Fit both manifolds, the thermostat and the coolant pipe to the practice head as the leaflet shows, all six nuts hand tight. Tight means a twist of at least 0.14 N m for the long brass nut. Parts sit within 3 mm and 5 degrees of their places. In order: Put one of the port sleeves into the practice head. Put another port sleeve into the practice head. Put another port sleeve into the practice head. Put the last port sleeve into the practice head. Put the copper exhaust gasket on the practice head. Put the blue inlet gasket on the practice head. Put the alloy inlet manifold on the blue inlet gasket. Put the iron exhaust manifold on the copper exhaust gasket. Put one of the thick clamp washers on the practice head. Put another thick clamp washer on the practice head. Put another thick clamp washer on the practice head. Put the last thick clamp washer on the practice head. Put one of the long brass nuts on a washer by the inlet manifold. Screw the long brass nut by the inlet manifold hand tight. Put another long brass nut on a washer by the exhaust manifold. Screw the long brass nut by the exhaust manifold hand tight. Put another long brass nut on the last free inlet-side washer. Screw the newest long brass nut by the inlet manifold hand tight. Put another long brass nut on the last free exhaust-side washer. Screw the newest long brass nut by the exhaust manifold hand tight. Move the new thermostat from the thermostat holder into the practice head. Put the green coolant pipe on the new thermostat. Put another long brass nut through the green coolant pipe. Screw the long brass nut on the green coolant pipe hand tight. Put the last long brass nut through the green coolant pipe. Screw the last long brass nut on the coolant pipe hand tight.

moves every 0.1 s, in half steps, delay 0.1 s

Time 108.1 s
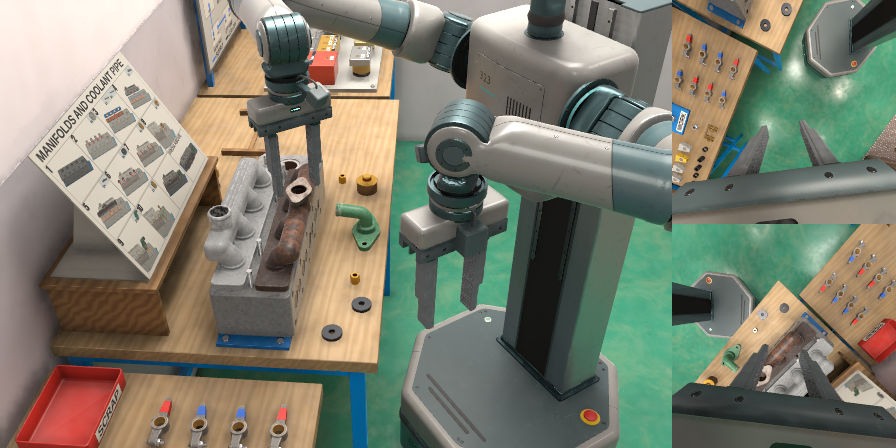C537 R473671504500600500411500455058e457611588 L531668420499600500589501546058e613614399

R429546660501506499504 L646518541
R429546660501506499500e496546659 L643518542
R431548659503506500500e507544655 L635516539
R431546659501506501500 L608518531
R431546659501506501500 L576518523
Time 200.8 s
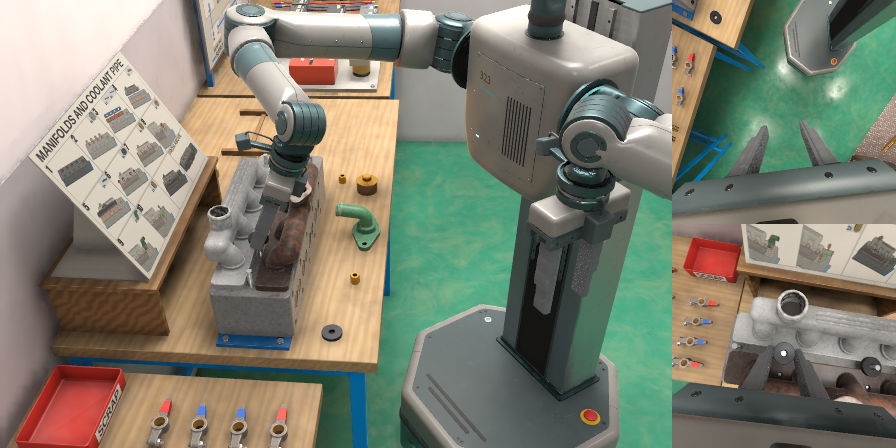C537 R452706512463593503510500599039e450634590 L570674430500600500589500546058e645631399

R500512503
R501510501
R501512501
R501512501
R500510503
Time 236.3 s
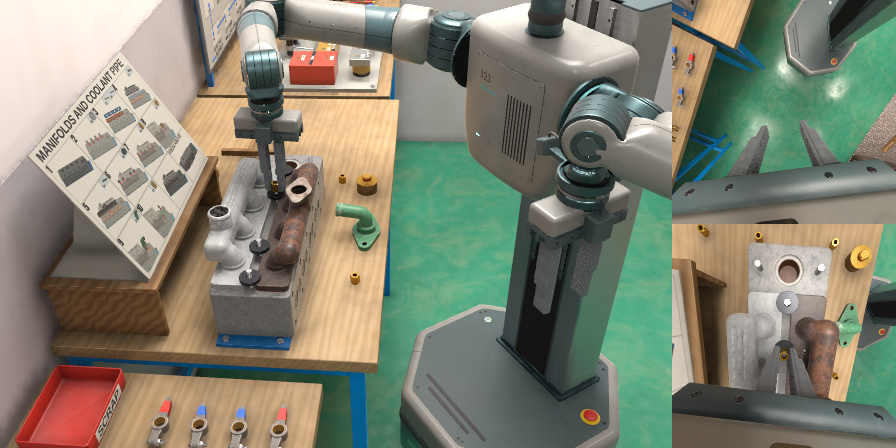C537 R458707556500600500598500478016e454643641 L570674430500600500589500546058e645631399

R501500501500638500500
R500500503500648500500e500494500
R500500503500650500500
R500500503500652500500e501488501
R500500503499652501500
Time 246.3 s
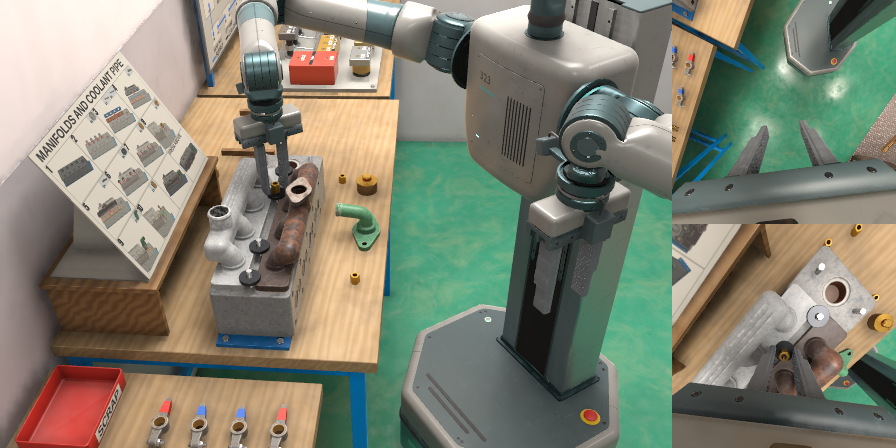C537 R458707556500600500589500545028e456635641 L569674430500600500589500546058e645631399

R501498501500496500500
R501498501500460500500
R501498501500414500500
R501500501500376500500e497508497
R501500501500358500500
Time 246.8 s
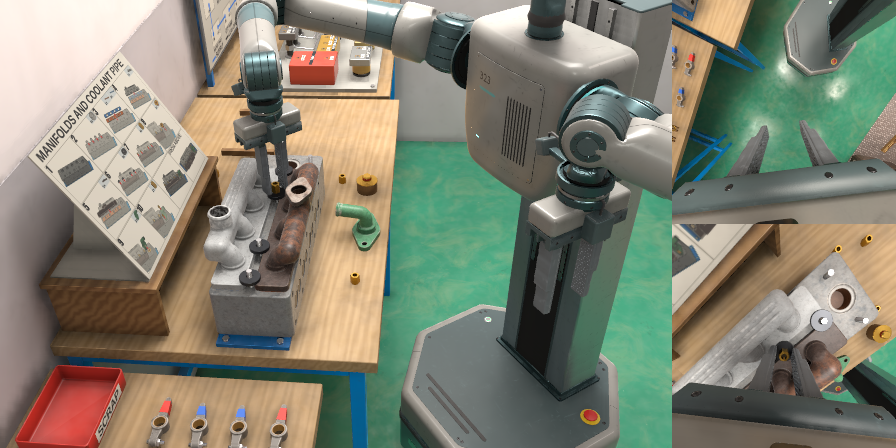C537 R458707556500600500579500561028e455635641 L569674430500600500589500546058e645631399

R503500503500350500500
R503500503500348500500e499508499
R501498501500348500500
R501498501500348500500
R501498501500348500500e499508501
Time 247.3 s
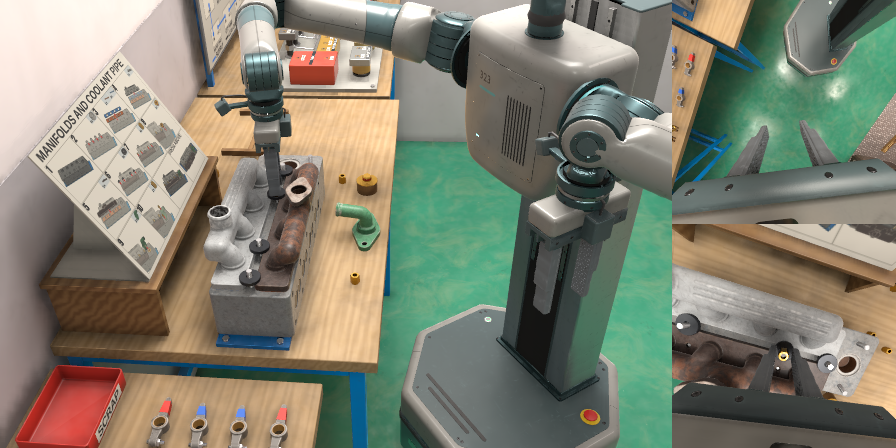C537 R458708556500600500487500599028e455637641 L569674430500600500589500546058e645631399

R501500501500348500500
R501498501499348499500
R501498501499348499500e500504500
R500498503500350500500
R500498503500350500500
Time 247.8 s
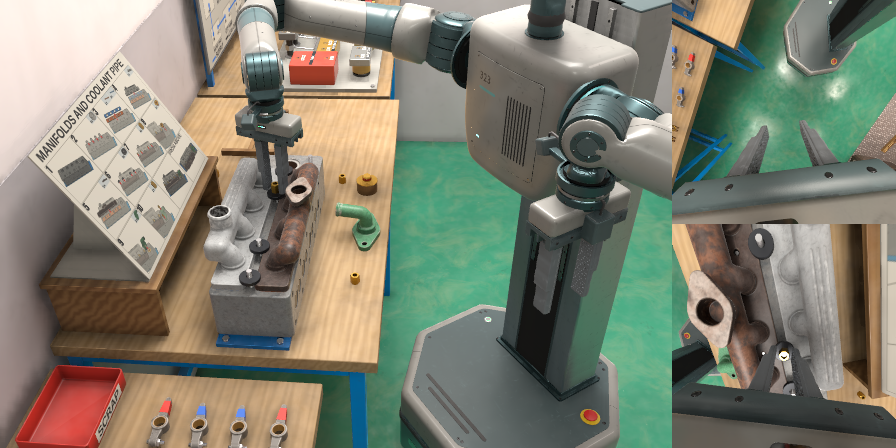C537 R458708556500600500406500535028e455639641 L569674430500600500589500546058e645631399

R501498501500348500500
R501500501500348500500e499510499
R501500501500348500500
R501500501500348500500
R501498501501348499500e498502496
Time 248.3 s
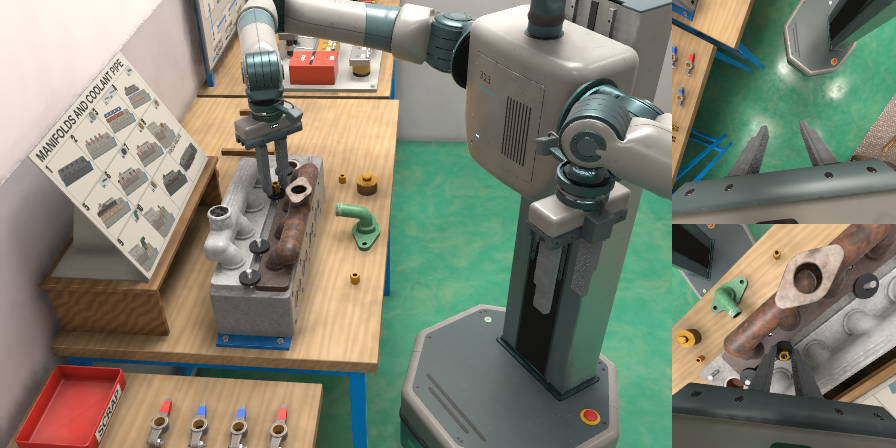C537 R458708556500600500425500434028e455640642 L569674430500600500589500546058e645631399

R501498501501348499500
R501498501500348500500
R501498501500348500500
R500498503500350500500e499506499
R500500503500350500500
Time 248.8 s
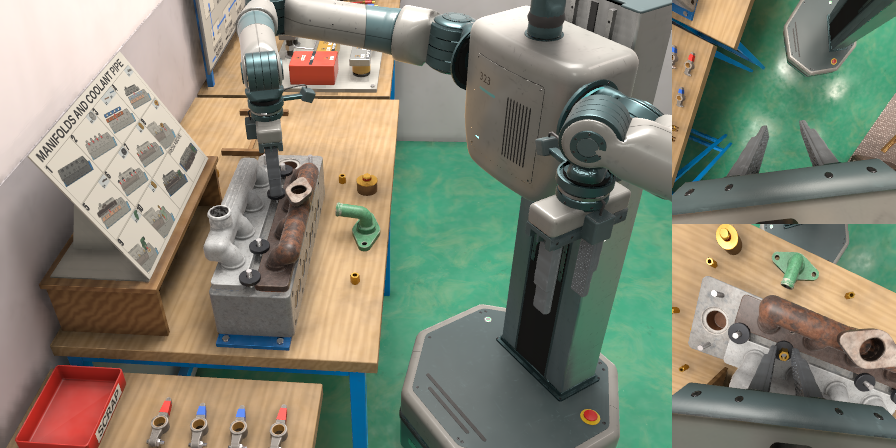C537 R458707556500600500523500403028e455642641 L570674430500600500589500546058e645632399

R501498501500348500500
R501498501500352500472e499506499
R501498501500386500500
R501500501500434500500
hold
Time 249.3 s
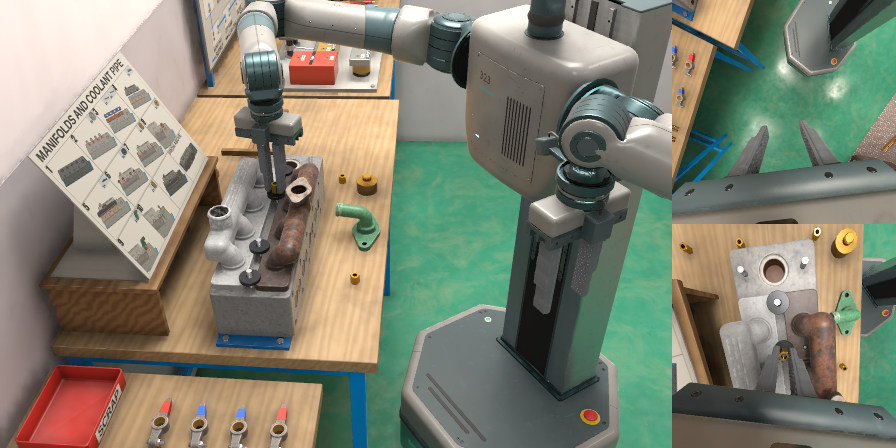C537 R458707556500600500595500469017e455643641 L569674430500600500589500546058e645631399

R500500503500494500500
R500500503500536500500
R500500503500586500500
R500500503501624501500e498494496
R500500503500642500500
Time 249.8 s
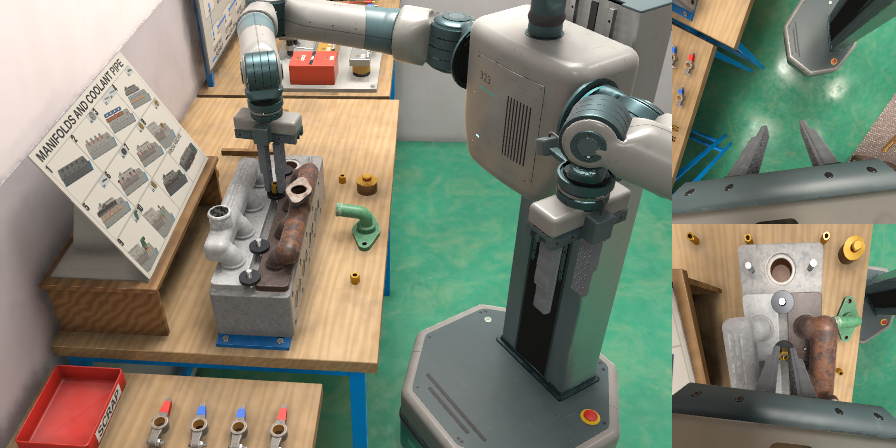C537 R458707556500600500593500463017e455643641 L570674430500600500589500546058e645631399

R500500503500648500500
R500500503500652500500e501488499
R500500503500652500500
R500500503500652500500
R500500503500652500500
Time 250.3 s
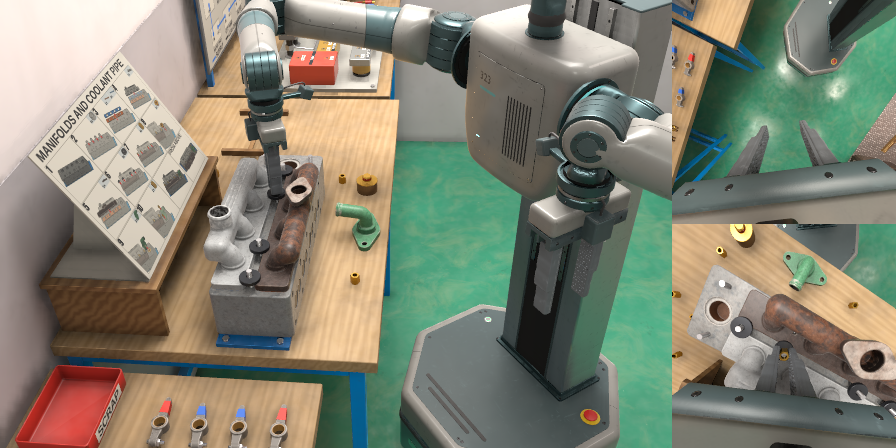C537 R458708556500600500515500401017e455641641 L570674430500600500589500546058e645631399

R500500503500652500500e500490497
R500500503500652500500
R500500503500652500500
R500500503500652500500
R500500503500652500500e500492497
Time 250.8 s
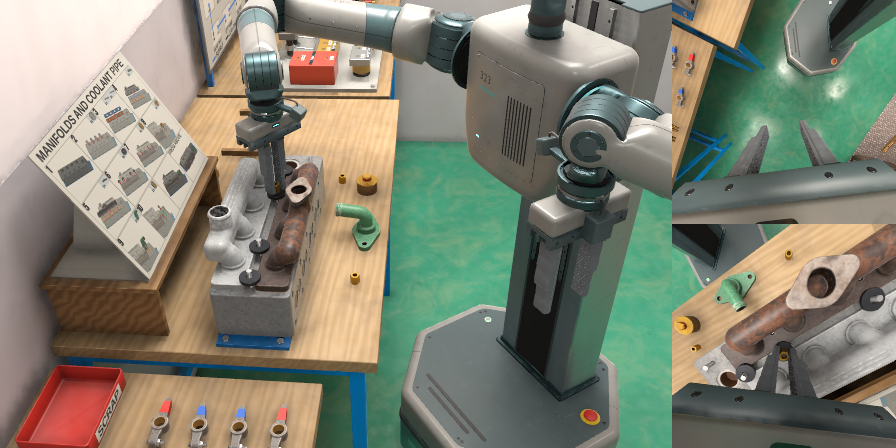C537 R458708556500600500420500440017e455640642 L570674430500600500589500546058e645631399

R500500503500652500500
R500500503500652500500
R500500503500652500500
R500500503500652500500e500492497
R500500503500652500500
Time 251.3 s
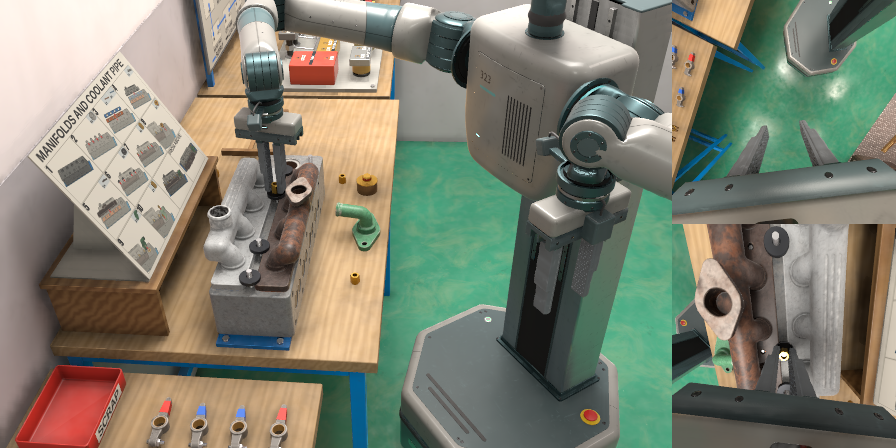C537 R458708556500600500409500542017e455639642 L570674430500600500589500546058e645631399

R500500503500652500500
R500500503500652500500e501488499
R500500503500652500500
R500500503500652500500
R500500503500652500500
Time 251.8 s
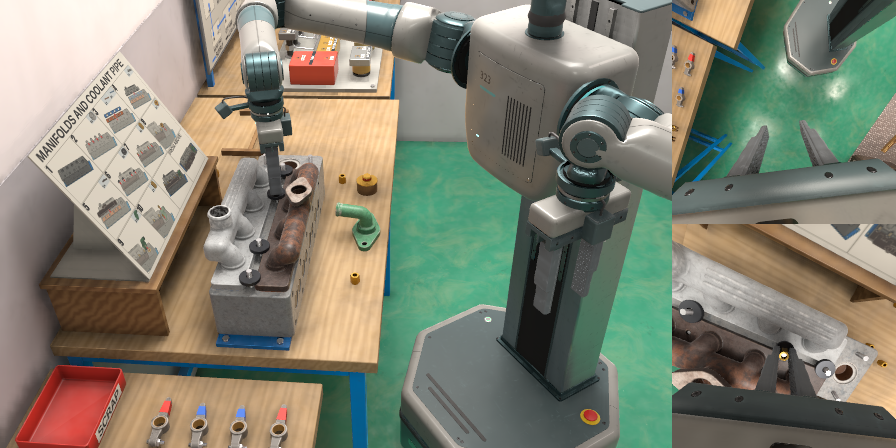C537 R458708556500600500495500600017e455637641 L570674430500600500589500546058e645631399

R500500503500652500500e500490497
R500500503500648500500
R500500503500612500500
R500500503500566500500
hold
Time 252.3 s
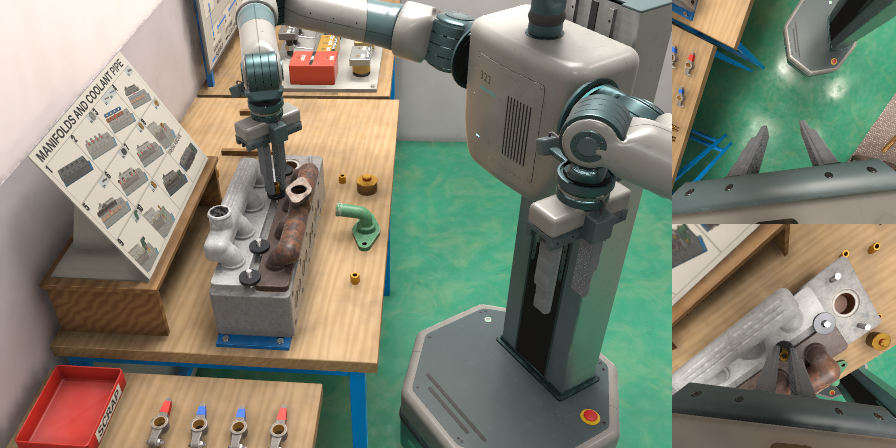C537 R458708556500600500583500556017e455635641 L570674430500600500589500546058e645631399

hold
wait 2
R500500503500500500514
R500500503500498500511
hold
hold
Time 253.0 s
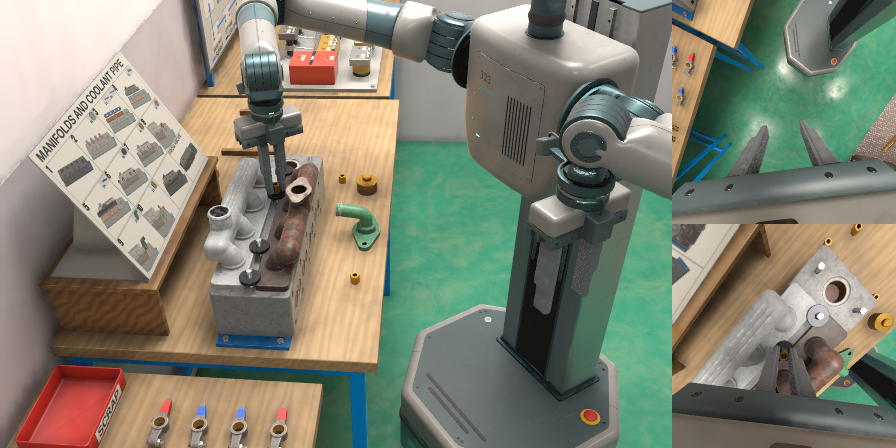C537 R458708556500600500589500545017e455635641 L570674430500600500589500546058e645631399

hold
R501498501
R501498501500482500500
R501498501500440500500
R501498501500398500500e499504499
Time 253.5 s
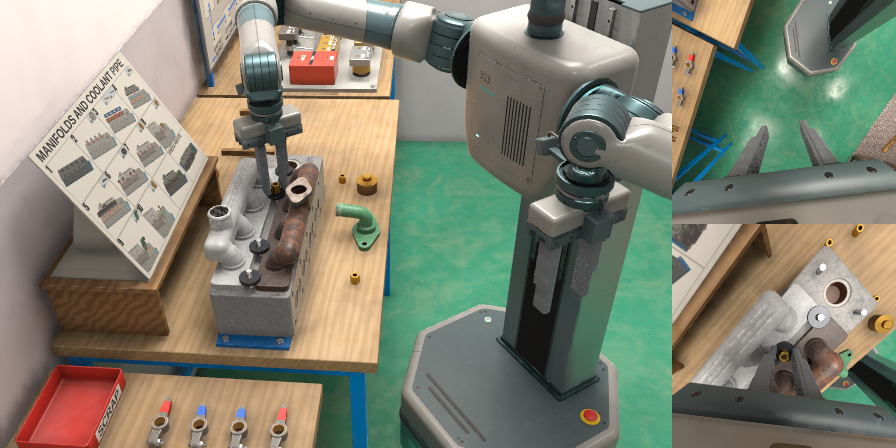C537 R458708556500600500588500547028e455635641 L569674430500600500589500546058e645631399

R501498501500368500500
R501498501500358500500
R503498503500354500500e499508499
R501498501500352500500
R501498501500352500500
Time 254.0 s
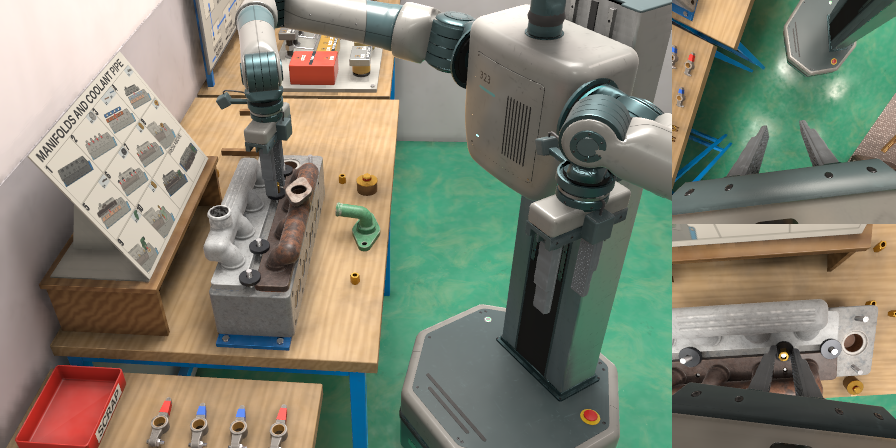C537 R458708556500600500522500598028e455637641 L569674430500600500589500546058e645631399

R501500501500352500500e499506499
R501500501500352500500
R501498501500352500500
R501498501500352500500e499508501
R501498501499352499500
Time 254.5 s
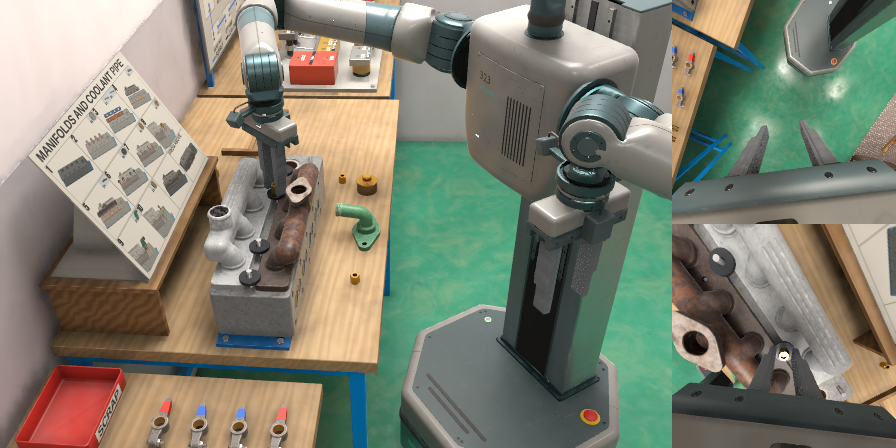C537 R458708556500600500426500567028e455638641 L569674430500600500589500546058e645631399

R501498501499352499500
R500500503500352500500e500504500
R500500503500354500500
R501498501500354500500
R501498501500352500500
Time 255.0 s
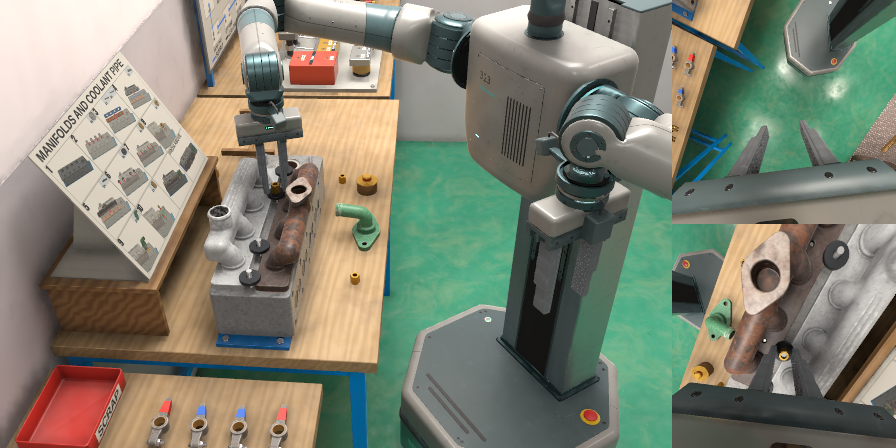C537 R458708556500600500405500469028e455639641 L569674430500600500589500546058e645631399

R501498501500352500500e499506499
R502500504500352500500
R501498501500352500500
R501498501501352501500
R501498501501352501500e498502496
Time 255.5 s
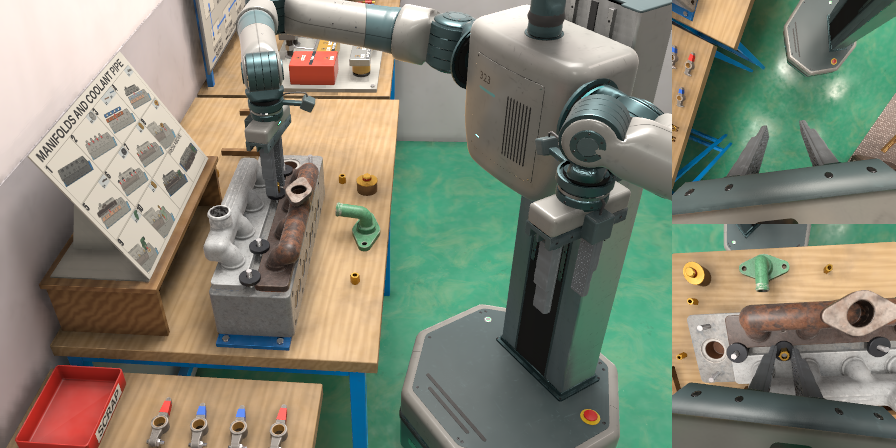C537 R458708556500600499480499402028e455641642 L569674430500600500589500546058e645631399

R501500501500352500500
R501500501501352499500
R501498501501354499500
R501498501500370500472e498502496
R500498503500414500500
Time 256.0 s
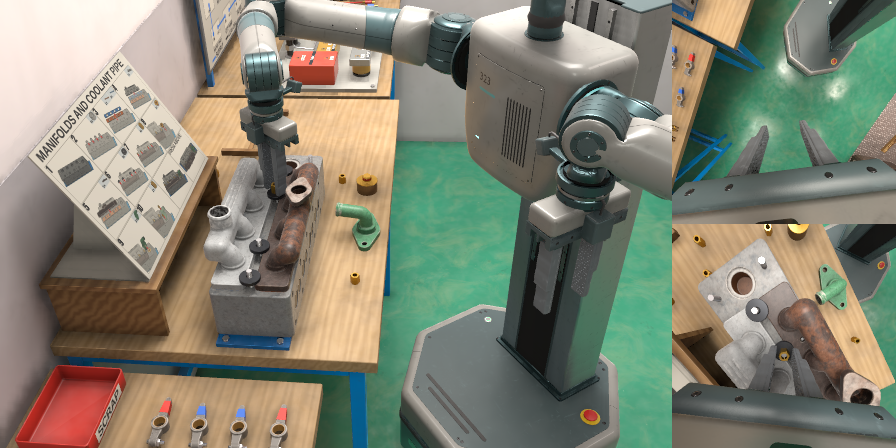C537 R458708556500600500575500434028e455643641 L570674430500600500589500546058e645632399

R500498503500456500500
hold
R500498503499514501500
R500498503499560501500
R500498503500606500500
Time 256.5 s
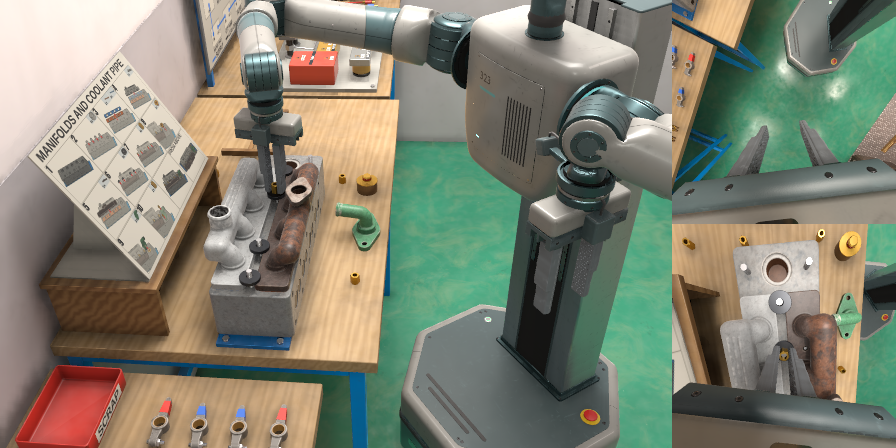C537 R458708556500600500594500465017e455642641 L570674430500600500589500546058e645631399

R500498503500634500500
R500498503500646500500e500492497
R500498503500650500500
R500498503500652500500
R500498503501652501500e498494496
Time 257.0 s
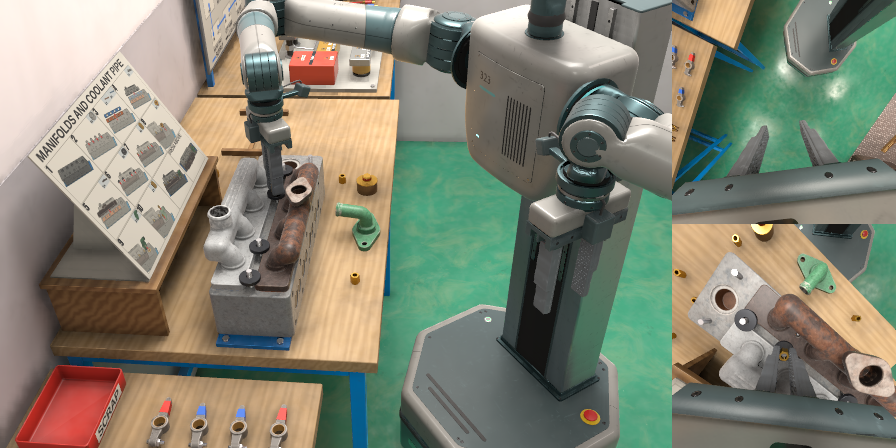C537 R458708556500600500533500406017e455642641 L570674430500600500589500546058e645631399

R500498503501652501500
R500498503500652500500e500492497
R500498503500650500500
R500498503500650500500e501486499
R500498503500650500500
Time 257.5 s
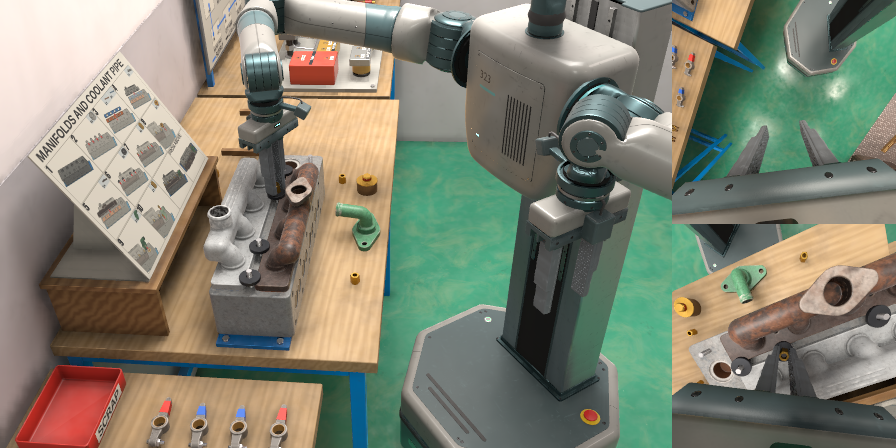C537 R458708556500600500432500426017e455641641 L570674430500600500589500546058e645631399

R500498503500652500500
R500498503500652500500
R500498503500652500500e500492497
R500498503500652500500
R500498503500652500500
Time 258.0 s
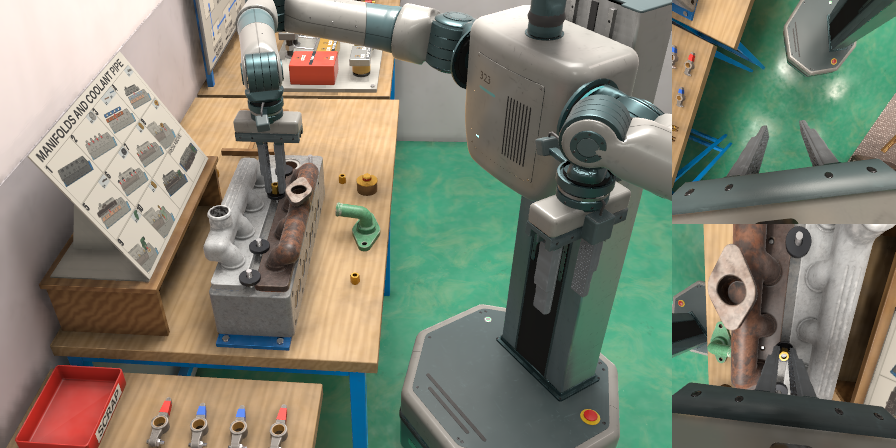C537 R458708556500600500403500525017e455639642 L570674430500600500589500546058e645631399

R500498503500652500500e500492497
R500498503500652500500
R500498503500652500500
R500500503500652500500e501488496
R500500503501652501500
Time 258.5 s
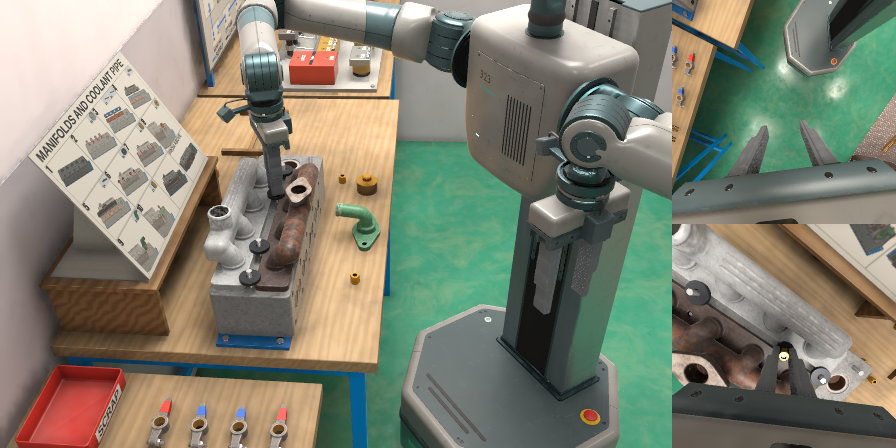C537 R458708556500600499476501597017e455638642 L570674430500600500589500546058e645631399

R502500504501652501500
R503500503500634500500
R503498503500590500500
R501498501500548500500
hold
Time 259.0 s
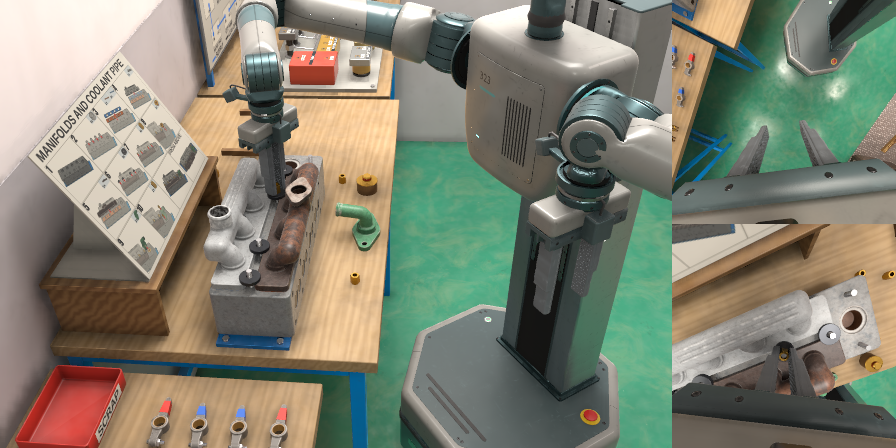C537 R458708556500600500565500576017e455636641 L569674430500600500589500546058e645631399

hold
hold
R501498501500502500514
R501498501500502500511
R501496501
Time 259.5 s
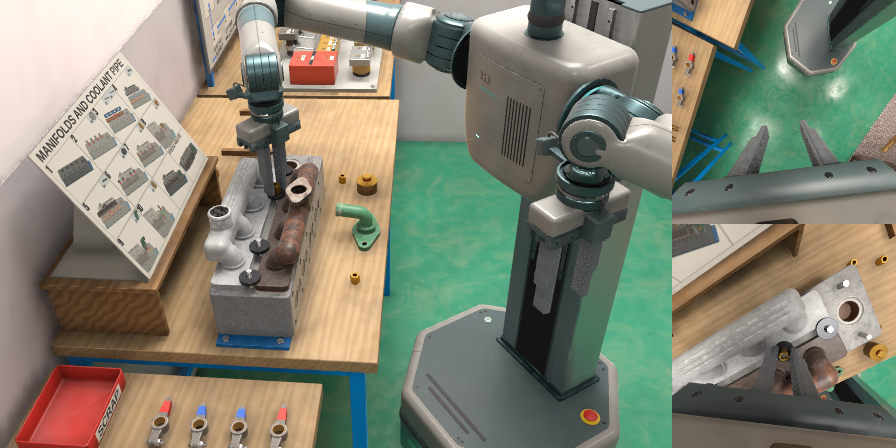C537 R458708556500600500571500570031e455636641 L569674430500600500589500546058e645631399

R500472503500498500500
R500436506500494500500e506468503
R492400517500476500500e513454515
R480378533500452500500e520452529
R466394558500430500500e526472548
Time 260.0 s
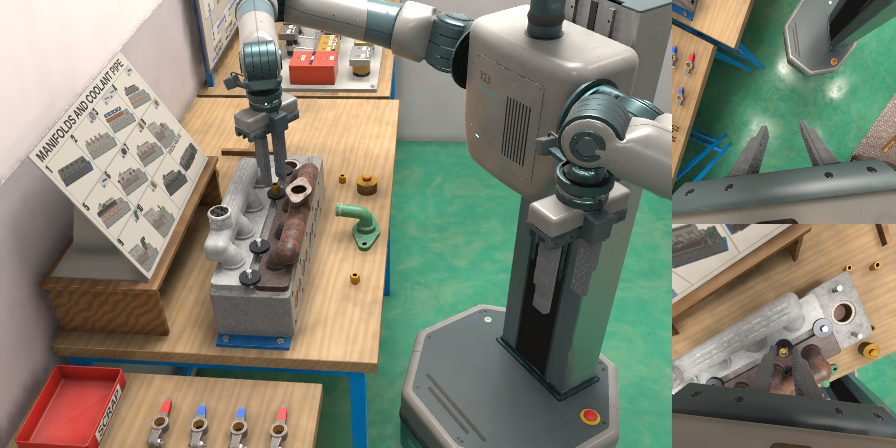C537 R457700557500600500569500573028e456632642 L569674430500600500589500546058e645631399

R451428580500414500500e530496565
R441472595500406500500e532520575
R435504601500404500512e533532576
R437526602500404500500
R437538602501404501500
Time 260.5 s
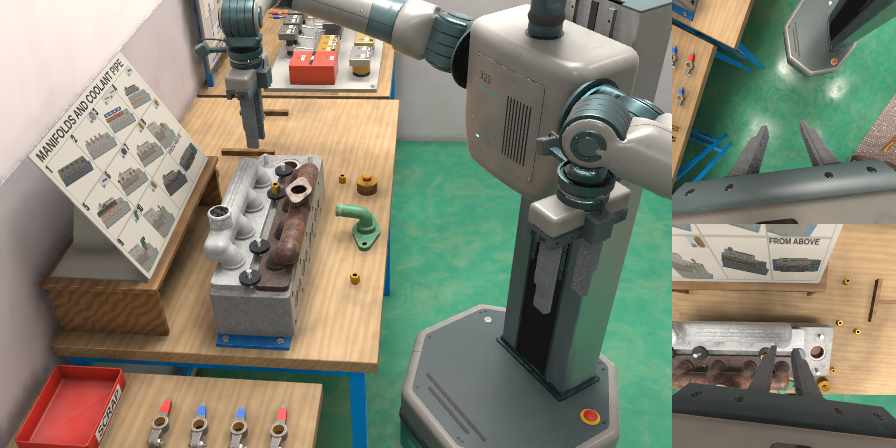C537 R447687572500600499518501598037e462631655 L569674430500600500589500546058e645631399

R438542600501402501500
R437544599501402501500
R437544599500402500500
R437544599500402500500
R437544599501402501500
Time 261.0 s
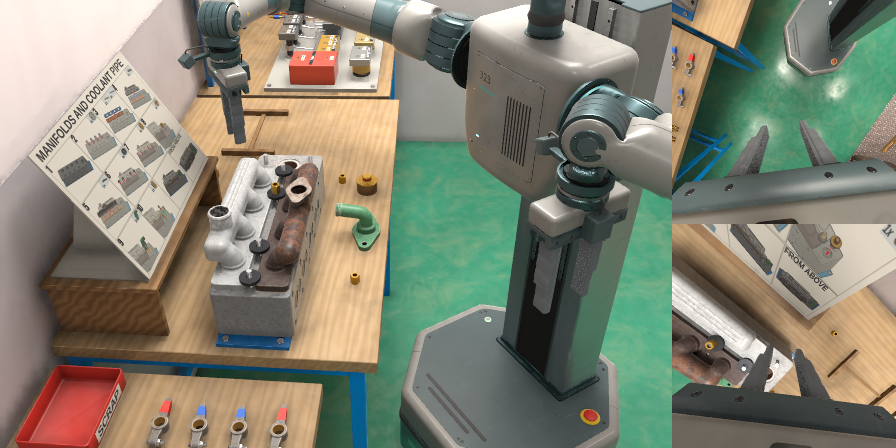C537 R434695592500600499451501587040e470640669 L569674430500600500589500546058e645631399

R439544599501402501500e530520538
R439544599500404503500e527516533
R438544598500404503500e522512526
R437550599501402501500
R438560598501404501500
